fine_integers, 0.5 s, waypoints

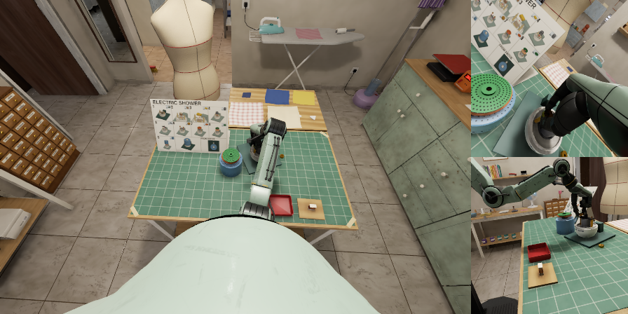R 720 -70 1006, -1 -1 -100, 96 28 -1, 8, tips 20 36 149, 22 73 150, 8 52 83, -14 48 74. Camera 102 4 1750, 58 3 -81, 5 -100 0
71970,-7035,100649,-18794,-25153,142,774,2046,3578,14856,2181,7285,15036,832,5239,8268,-1352,4845,7377

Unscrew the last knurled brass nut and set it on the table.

71937,-7131,100877,-12105,-28909,-46,0,2000,4802,14522,2367,5904,14595,835,5299,7736,-1355,5025,6849
